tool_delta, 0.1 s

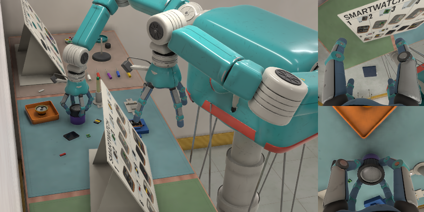R -242 943 1551, 0 100 -1, 87 1 48, 48, tips 0 -31 122, 31 0 122, 0 31 122, -31 0 122. L 40 626 1052, 0 100 0, -61 0 79, 126, tips 0 73 123, 73 0 123, 0 -73 123, -73 0 123. Base. Camera 991, 3 51 86, 100 -5 0

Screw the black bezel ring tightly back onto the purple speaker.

R500502510499500553485t500520492i472500489m500471488r528500488 L501501500500500500500 B500500500
